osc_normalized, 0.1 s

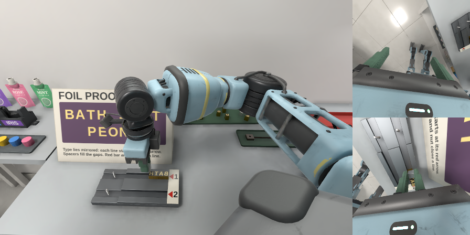R 469 -168 870, -1 1 -100, 73 -68 -1, 16. L 381 209 1106, -1 0 -100, 0 -100 0, 110. Base. Head -40 38. Camera 204 -55 1247, 60 -51 -61, -64 -76 0

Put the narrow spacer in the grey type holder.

[-0.001, 0.015, -0.009, -0.003, 0.002, 0.011, 1.00, 0.000, 0.000, 0.000, 0.000, 0.000, 0.000, -1.00, 0.000, 0.000, 0.000, 0.000, 0.000]
